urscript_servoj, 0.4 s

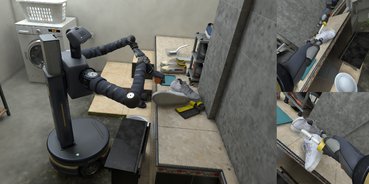R joints 86 74 -65 122 53 -93 66, 517 -378 835, 17 -12 -98, 88 -42 21, 0, tips 65 96 78, 21 43 89, 5 38 83, -11 38 78, -29 43 69. L joints 85 17 -58 80 97 -77 -11, 541 -56 856, -10 -17 -98, -26 96 -14, 30, tips 55 -104 75, 27 -143 97, 4 -153 102, -18 -145 98, -40 -123 85. Torso joints 401. Base. Camera -356 -1348 1564, 49 69 -53, 83 -55 6
servoj([1.5077, 1.2865, -1.1415, 2.1308, 0.9300, -1.6172, 1.1455]) # right
rq_move(255) # right
set_thumb([0.065, 0.096, 0.078]) # right
set_index([0.021, 0.043, 0.089]) # right
set_middle([0.005, 0.038, 0.083]) # right
set_ring([-0.011, 0.038, 0.078]) # right
set_little([-0.029, 0.043, 0.069]) # right
servoj([1.4827, 0.2933, -1.0107, 1.3993, 1.6869, -1.3431, -0.1882]) # left
rq_move(177) # left
set_thumb([0.055, -0.104, 0.075]) # left
set_index([0.027, -0.143, 0.097]) # left
set_middle([0.004, -0.153, 0.102]) # left
set_ring([-0.018, -0.145, 0.098]) # left
set_little([-0.040, -0.123, 0.085]) # left
set_torso([0.401])
set_base([0.000, 0.000, 0.0000])

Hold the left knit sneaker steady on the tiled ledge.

servoj([1.5085, 1.2858, -1.1409, 2.1304, 0.9311, -1.6185, 1.1449]) # right
set_thumb([0.064, 0.095, 0.080]) # right
set_index([0.021, 0.042, 0.082]) # right
set_middle([0.005, 0.038, 0.076]) # right
set_ring([-0.011, 0.037, 0.073]) # right
set_little([-0.029, 0.042, 0.067]) # right
set_thumb([0.056, -0.104, 0.075]) # left
set_middle([0.004, -0.152, 0.103]) # left
set_base([0.008, 0.000, -0.0303])
